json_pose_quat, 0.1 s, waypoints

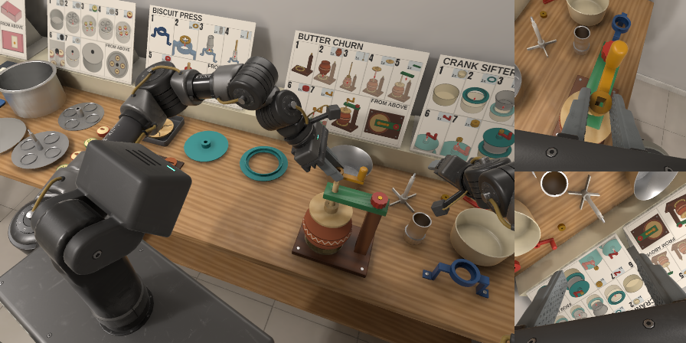R 709 -270 299, 65 29 -71, -8 95 32, 80. L 568 -54 306, 28 -63 -73, -91 -40 0, 23. Camera 5 -251 931, 54 41 -74, 60 -80 -1
{"right": {"position": [0.709, -0.270, 0.299], "rotation": [0.346, 0.020, 0.924, 0.164], "gripper": 0.080}, "left": {"position": [0.568, -0.054, 0.306], "rotation": [0.203, 0.779, -0.507, 0.310], "gripper": 0.023}}

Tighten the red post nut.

{"right": {"position": [0.709, -0.268, 0.300], "rotation": [0.344, 0.020, 0.925, 0.162]}, "left": {"position": [0.572, -0.056, 0.298], "rotation": [0.210, 0.774, -0.507, 0.316], "gripper": 0.000}}
